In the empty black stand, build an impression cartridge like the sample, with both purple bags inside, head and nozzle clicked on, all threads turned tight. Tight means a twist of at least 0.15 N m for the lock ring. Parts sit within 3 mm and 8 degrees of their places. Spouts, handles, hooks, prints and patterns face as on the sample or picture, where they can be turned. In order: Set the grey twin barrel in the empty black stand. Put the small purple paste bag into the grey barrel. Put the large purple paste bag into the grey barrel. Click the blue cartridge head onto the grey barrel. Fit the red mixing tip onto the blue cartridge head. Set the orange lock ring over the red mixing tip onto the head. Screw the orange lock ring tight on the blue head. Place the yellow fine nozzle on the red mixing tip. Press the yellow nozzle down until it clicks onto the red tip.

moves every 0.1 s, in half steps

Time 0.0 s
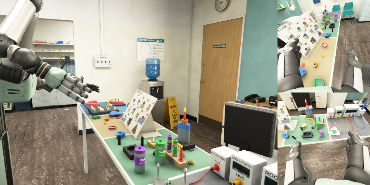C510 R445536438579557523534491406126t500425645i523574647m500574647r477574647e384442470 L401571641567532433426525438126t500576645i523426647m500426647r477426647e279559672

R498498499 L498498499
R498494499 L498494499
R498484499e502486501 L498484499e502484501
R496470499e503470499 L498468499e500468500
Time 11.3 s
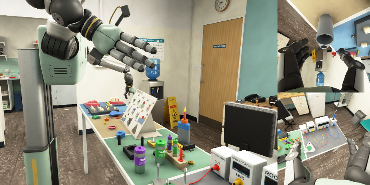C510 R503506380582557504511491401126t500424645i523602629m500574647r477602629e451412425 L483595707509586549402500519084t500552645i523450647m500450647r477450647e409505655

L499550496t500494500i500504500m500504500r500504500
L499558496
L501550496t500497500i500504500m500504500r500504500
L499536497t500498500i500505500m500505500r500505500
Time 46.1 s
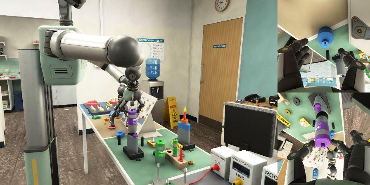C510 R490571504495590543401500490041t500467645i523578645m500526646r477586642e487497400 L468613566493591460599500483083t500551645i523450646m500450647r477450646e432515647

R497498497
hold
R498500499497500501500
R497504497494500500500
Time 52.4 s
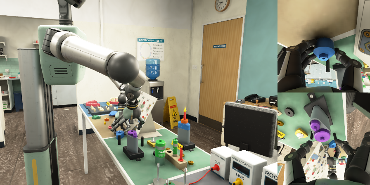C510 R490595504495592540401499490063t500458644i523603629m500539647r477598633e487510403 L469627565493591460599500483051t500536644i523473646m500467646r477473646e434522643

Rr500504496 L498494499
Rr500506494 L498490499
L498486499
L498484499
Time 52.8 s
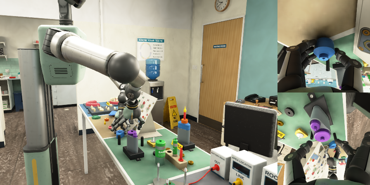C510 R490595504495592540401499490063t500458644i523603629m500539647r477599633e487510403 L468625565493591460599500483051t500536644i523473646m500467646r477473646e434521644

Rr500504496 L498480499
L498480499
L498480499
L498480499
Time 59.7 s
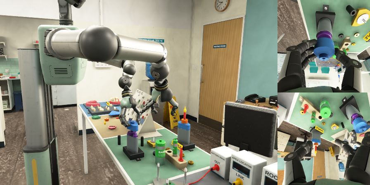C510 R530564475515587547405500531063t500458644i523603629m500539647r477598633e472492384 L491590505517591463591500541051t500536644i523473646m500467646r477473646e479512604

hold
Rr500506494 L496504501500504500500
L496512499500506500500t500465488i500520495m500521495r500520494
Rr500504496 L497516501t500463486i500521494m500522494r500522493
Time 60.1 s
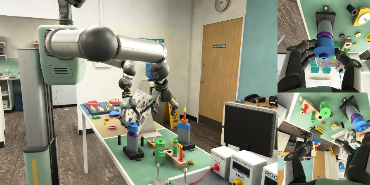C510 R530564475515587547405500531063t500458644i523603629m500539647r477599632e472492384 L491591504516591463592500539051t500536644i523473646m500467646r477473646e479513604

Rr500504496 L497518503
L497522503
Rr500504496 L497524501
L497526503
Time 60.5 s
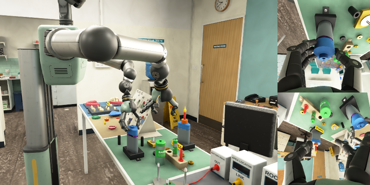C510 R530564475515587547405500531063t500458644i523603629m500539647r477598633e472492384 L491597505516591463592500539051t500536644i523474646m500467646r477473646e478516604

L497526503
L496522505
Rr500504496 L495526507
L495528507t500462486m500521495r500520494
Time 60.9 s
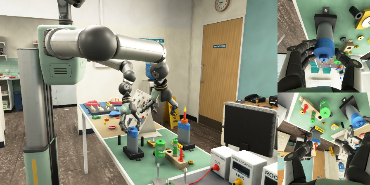C510 R529564475515587547405500531063t500458644i523603629m500539647r477598633e472492384 L491599505517591462592500539051t500536644i523474646m500468646r477474646e477518605

L495530507
L495530507
Rr500504496
L496518505
L497506503
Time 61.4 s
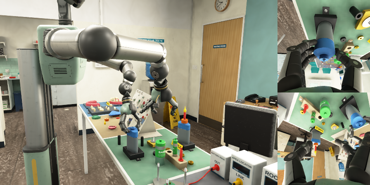C510 R529565475515587547405500531063t500458644i523603629m500539647r477598633e472493384 L491599505516591462592500539051t500536644i523474646m500468646r477474646e477518605

L497496503
Rr500504496 L497488501
L497488501
hold
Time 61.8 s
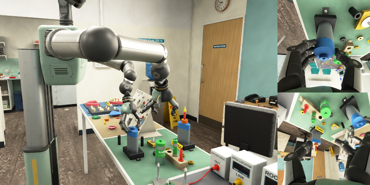C510 R530565475515587547405500531063t500458644i523603629m500539646r477597634e472493384 L491598505515592463592500539051t500536644i523474646m500468646r477474646e478517604

hold
hold
Rr500504496
hold
Lt500466489i500518495m500519496r500518495
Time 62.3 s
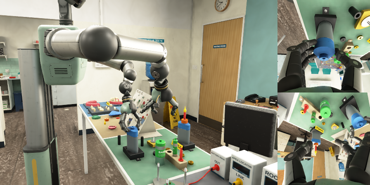C510 R530564475515587547405500531063t500458644i523603629m500539647r477597634e472492384 L491597504516591463592500539051t500536644i523474646m500468646r477474646e478517604

L497500503t500472492i500515496m500515497r500515496
Rr500504497 L497502503t500479495i500511498m500512498r500512497
Lt500483497i500509498m500510498r500510498
Lt500486497i500508498m500509498r500508498
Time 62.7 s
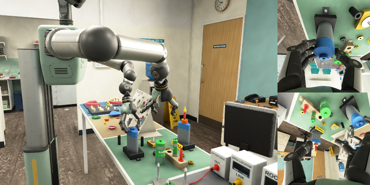C510 R530564475515587547405500531063t500458644i523603629m500539646r477598633e472492384 L491598505516591463592500539052t500537644i523473646m500467647r477473647e477518604

Rr500504496 Lt500487498m500508498
L497498501t500488499i500507499m500507499r500507499
R497492501498504499500t500503500m500497500 Lt500492499i500504499m500504499r500504499
R499474502496514499500t500506500m500494500 Lt500498500i500501500m500501500r500501500
R506466502496526499500t500509500m500490500 Lt500500499i500499500m500499500r500499500
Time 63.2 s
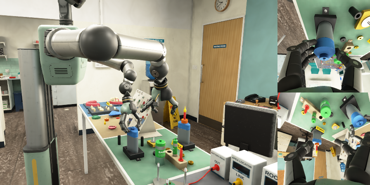C510 R530562475518587545406501535059t500460644i523603629m500537647r477598633e472492384 L491598505516591463592500539053t500538645i523473646m500467646r477473647e477518604

R513480498494538500500m500498500 Li500499500m500499500r500499500
R518498496491546501500t500506500i500498501m500491499r500503497 L497490501t500500499i500499500m500499500r500499500
R521514495491550501500t500500501i500499500m500499500r500504496 L497468501i500498500m500498500r500498500
R520522497494552500500t500502500i500501500m500496500 L493452513498502499500t500503500i500495500m500496500r500496500
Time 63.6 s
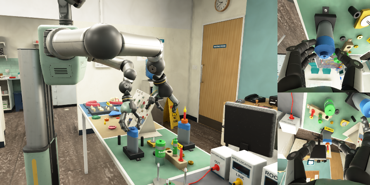C510 R534561474530590533422502563045t500467645i523601630m500529646r477598633e475491387 L491595504516591462592500539056t500540644i523471646m500466647r477472647e478516604

R518526498495552502500m500498500 L480456538498506499500t500507501i500489500m500492500r500489500
R515528499496554505500t500513497i500499501m500482495r500503498 L472472567496510499500t500509501i500486500m500491500r500485500e465476575
R515528499496554505500t500502500i500501500m500499500r500505496 L475496591494514498500t500506501r500488500e439486602
R515528501497554508500t500504499i500500501m500495499r500504496 L484514605492518497500t500502500e415494614
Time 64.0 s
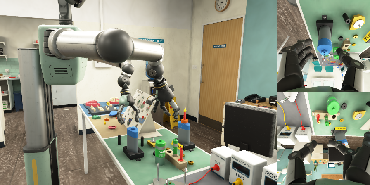C510 R539568472537591517453502588029t500473644i523602630m500520644r477600632e482493394 L487589517514590459595499532071t500546645i523459647m500457647r477459647e471511619

R515530499499556510500t500498501i500501500m500507502r500503497e542490551 L489520609490518499500i500497500e403494608
R516532497500556513500e543476553 L495518606490518499500t500499500
R517532493502558513500e539480552 L501516606492520497500
R515532495504556514500r500503498e535480551 L504514597492518497500
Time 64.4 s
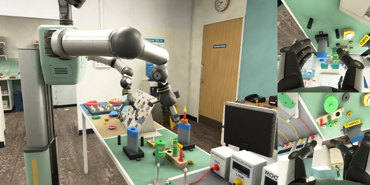C510 R543575471532595502493500600037t500471645i523602629m500526646r477600632e491490404 L486593540509587452598500519073t500546645i523456647m500456647r477456647e450508640

R515534495505556515500e531482549 L504512578
R515534495505556515500r500503497e528486548 L504508554498506499500e474492514
R513534494507556515500e523502544 L502502524e489496507
R513534494507554515500r500501499
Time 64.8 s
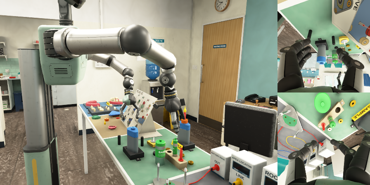C510 R546583470520598495534497594038t500471645i523602629m500527646r477602629e496488414 L487595553507586449599500513072t500546645i523456647m500456647r477456647e441506646

R511534493509554518500 L499498497
R509534493509552516500
R508536494509554516500
R506538496508550513500
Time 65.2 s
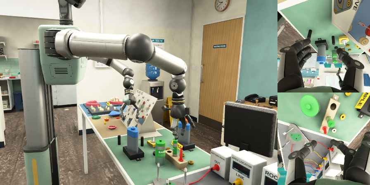C510 R548591469505600497569499572038t500471645i523602629m500527646r477603629e499494420 L487595552507586449599499513072t500546645i523456647m500456647r477456647e441506646

R503540497506534508500
R501534496504520506500
R501518498
R498504499
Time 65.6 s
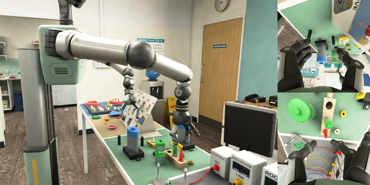C510 R549598469499600499581501558038t500471645i523602629m500527646r477603629e499499423 L487595552507586449599499513072t500546645i523456647m500456647r477456647e441506646

R498498499501500498500
hold
hold
hold
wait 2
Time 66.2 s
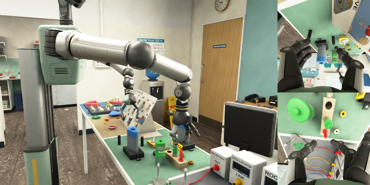C510 R549598469500600500581500558038t500471645i523602629m500527646r477603629e499499423 L487595552507586449599500513072t500546645i523456647m500456647r477456647e441506646

L499500497
hold
hold
hold
R504524501t500502500m500498500
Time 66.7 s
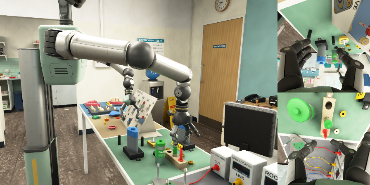C510 R550599469500600500581500558038t500471645i523602629m500527646r477603629e499499423 L487595552507586449599499513072t500546645i523456647m500456647r477456647e441506645

R509552503t500504500m500496500
R508574503t500504500
R504576501t500504500m500496500
R499562497t500504500m500496500e504530531
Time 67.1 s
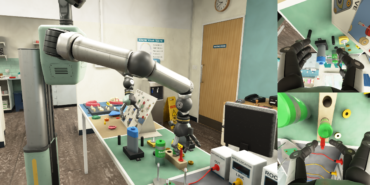C510 R551614470499600500581501558029t500475645i523602629m500522646r477603629e500507429 L487595552507586449599500513072t500546645i523456647m500456647r477456647e441506645

R495542496t500504500m500496500 L496498499
R496518499t500504500m500496500
R496506499t500504500m500496500
Rt500504500m500496500
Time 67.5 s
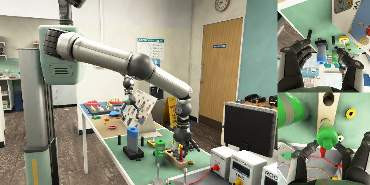C510 R551618470500600500581500558020t500480645i523602629m500518646r477603629e500510431 L487595552507586449599499513072t500546645i523456647m500456647r477456647e441506645

Rt500504500m500496500
Rt500504500m500496500
Rt500504500m500496500
Rt500504500m500496500
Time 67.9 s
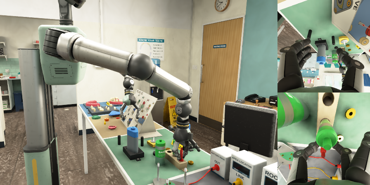C510 R551618470500600500581500558012t500484645i523602629m500513646r477603629e500510431 L487595552507586449599500513072t500546645i523456647m500456647r477456647e441506645

Rt500504500m500496500
Rt500499500m500499500
Rt500503499i500498501m500494498r500498502
Rt500507497i500495504m500488495r500494505
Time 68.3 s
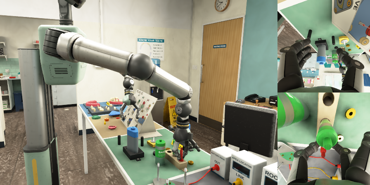C510 R551618470500600500581500558010t500484645i523601630m500512646r477602630e500510431 L487595552507586449599499513072t500546645i523456647m500456647r477456647e441506645

Rt500510496i500494505m500485493
Ri500494505r500494505
Rt500510496i500494505m500486494r500494505
Ri500493505r500494505
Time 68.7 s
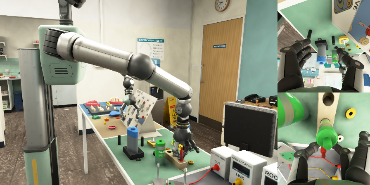C510 R551618470500600500581500558008t500485644i523594636m500511646r477595636e500510431 L487595552507586449599499513072t500546645i523456647m500456647r477456647e441506645

R496494499i500493504r500493505
R498474499i500493504
R502450501500496500500i500493504
R513428507501478498500i500493504r500497502
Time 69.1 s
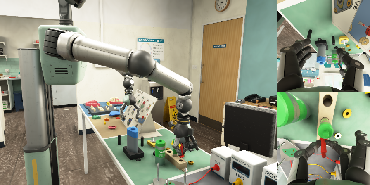C510 R552611470500600500579500561008t500486644i523586641m500511646r477589640e500507429 L487595552507586449599500513072t500546645i523456647m500456647r477456647e441506645

R523416512499462497500i500493504r500496502
R531414519499448497500i500493503
R530422530499440497500
R513432541499438496500r500497502
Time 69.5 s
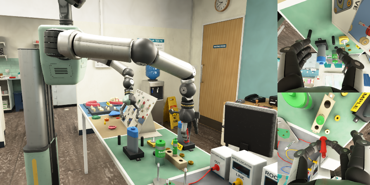C510 R559594475503600500549499587008t500486644i523578645m500511646r477585642e502496432 L487595552507586449599500513072t500546645i523456647m500456647r477456647e441506645

R494438547499438496500r500496502e510450520
R466448548499436497500e506454508
R444460544499436497500r500499500
R429472539498436499500r500499500
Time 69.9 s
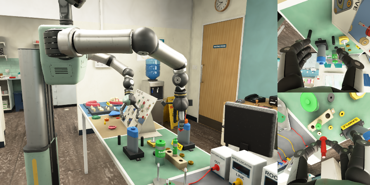C510 R551584486506600501502499600008t500486644i523578645m500511646r477581644e503487432 L487595552507586449599500513072t500546645i523456647m500456647r477456647e441506645

R422478534498436499500r500498501
R420486529498438499500
R419488527496438501500r500497501
R417490524496436501500
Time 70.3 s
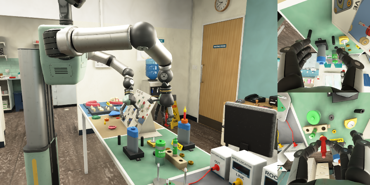C510 R534581492506600501456502590008t500486644i523578645m500511646r477578645e502483429 L487595552507586449599500513072t500546645i523456647m500456647r477456647e441506645

R416492523497436503500e499482502
R412494520497436503500e500482506
R414494521497438503500
R415496519496438505500
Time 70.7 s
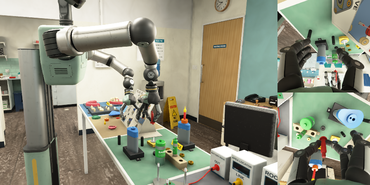C510 R515580497504600501420503560008t500486644i523578645m500511646r477577645e502479429 L487595552507586449599499513072t500546645i523456647m500456647r477456647e441506645

R416498517497438508500
R411500518498440506500
R414504516499446504500
R426508512499462504500e506500525
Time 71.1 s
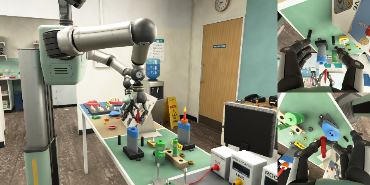C510 R497581501500600500402500521008t500486644i523578645m500511646r477577645e503478434 L487595552507586449599499513072t500546645i523456647m500456647r477456647e441506645

R444512508499482502500
R470508502
R490502499499500502500
R499498497
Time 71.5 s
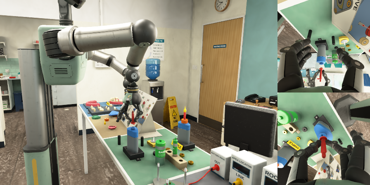C510 R492582501499600499401500516008t500486644i523578645m500511646r477577645e503479437 L487595552507586449599500513072t500546645i523456647m500456647r477456647e441506645

hold
R499498497500496500500
R499498497500472500500
R499500497500444500500
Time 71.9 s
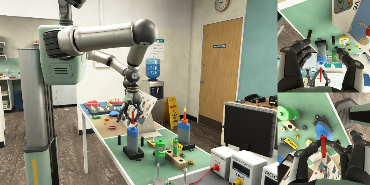C510 R492582501499600499400499502008t500486644i523578645m500511646r477577645e503479437 L487595552507586449599499513072t500546645i523456647m500456647r477456647e441506645

R498500499502422501500
R499498497502410501500e498482506
R499498497500406500500
R499498497500404500500
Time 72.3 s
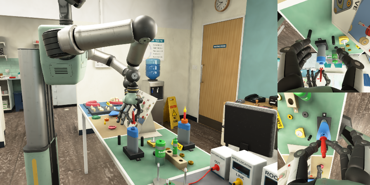C510 R492582501500600499420499440008t500486644i523578645m500511646r477577645e503475438 L487595552507586449599500513072t500546645i523456647m500456647r477456647e441506645

R497500497500404500500
R498498499500404500500
R499498497499406502500e499482510
R499498497499406502500
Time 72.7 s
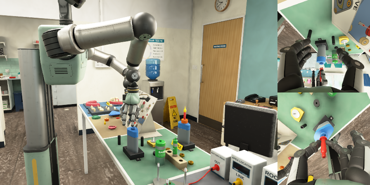C510 R492582501500600499479499402008t500486644i523578645m500511646r477577645e503472440 L487595552507586449599499513072t500546645i523456647m500456647r477456647e441506645

R498498499502404501500
R498500499502406501500
R499500497500406500500e497482514
R499498497500408500500
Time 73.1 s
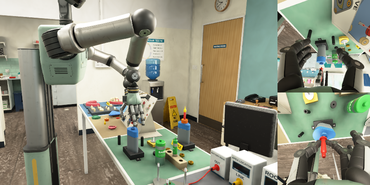C510 R492582501500600499547500412008t500486644i523578645m500511646r477577645e502469441 L487595552507586449599500513072t500546645i523456647m500456647r477456647e441506645

R498498499499414502500
R496498499499430502500
R499498497500460500500
R499498497
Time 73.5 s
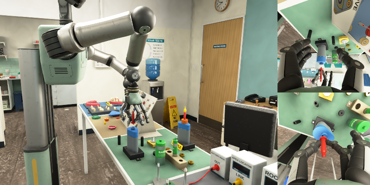C510 R492582502500600499579500439008t500486644i523578645m500511646r477577645e502466443 L487595552507586449599500513072t500546645i523456647m500456647r477456647e441506645

R499498497500498500500
hold
hold
R495512496501496498500
R494524494499492496500
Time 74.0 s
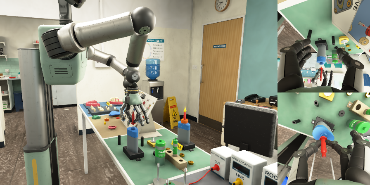C510 R492584501500600499581499441008t500486644i523578645m500511646r477577645e502467443 L487595552507586449599499513072t500546645i523456647m500456647r477456647e441506645

R496524494
R497516497
R499514497
R499514497
